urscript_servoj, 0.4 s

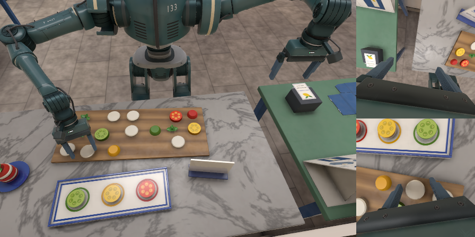R joints 84 62 -99 101 -105 53 21, 530 -292 910, 39 16 -91, 37 -93 0, 70. L joints -18 114 29 94 114 -97 15, 399 448 1149, 0 0 -100, 0 -100 0, 110. Torso joints 416. Base. Camera 870 27 1585, -57 6 -82, 6 100 3
servoj([1.4629, 1.0868, -1.7251, 1.7595, -1.8316, 0.9241, 0.3747]) # right
rq_move(92) # right
servoj([-0.3133, 1.9891, 0.5005, 1.6432, 1.9816, -1.6892, 0.2659]) # left
rq_move(0) # left
set_torso([0.416])
set_base([0.000, 0.000, 0.0000])

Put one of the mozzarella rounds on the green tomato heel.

servoj([1.4323, 1.1131, -1.7321, 1.7848, -1.8331, 0.8892, 0.3406]) # right
servoj([-0.3131, 1.9888, 0.5003, 1.6440, 1.9810, -1.6890, 0.2664]) # left
